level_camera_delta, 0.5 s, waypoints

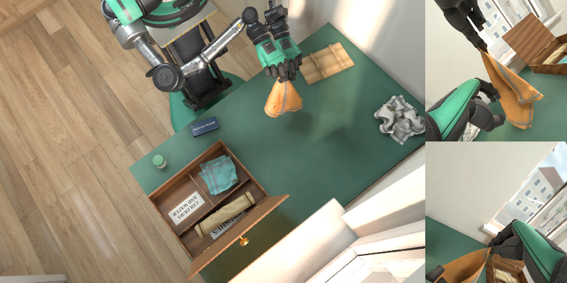R 104 1045 586, 21 88 -43, 39 -48 -79, 0, tips 16 41 126, 25 50 126, 7 46 125, -10 43 56, -22 42 51. L 138 1185 677, 15 88 -45, -25 47 85, 32, tips 15 -23 124, 24 -71 125, 6 -70 125, -10 -40 66, -22 -40 59. Base. Camera 2203, -11 93 34, 99 12 0

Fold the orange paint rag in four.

R500500500500500500501t501527490i495488495m498491495r500500500l500500500 L505504522495504499499t500499500i500500500m500500500l501501500 B500500500
